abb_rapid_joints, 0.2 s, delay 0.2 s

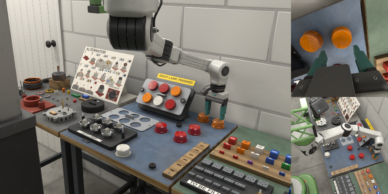R joints -29 72 99 48 -82 -72 -15, 932 0 65, -1 0 -100, -11 -99 0, 70. Torso joints 518. Base. Camera -261 -526 613, 73 59 -35, 63 -78 2
MoveAbsJ [-29.4,71.9,98.7,48.0,-82.1,-71.9,-15.0], vmax, fine, tool0;
g_MoveTo 69.6;
Set_torso [518.1];
Set_base [0.0,0.0,0.0];

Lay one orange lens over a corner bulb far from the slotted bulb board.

MoveAbsJ [-23.8,71.4,96.6,39.2,-82.7,-71.4,-11.0], vmax, fine, tool0;
Set_base [0.1,-0.1,0.0];
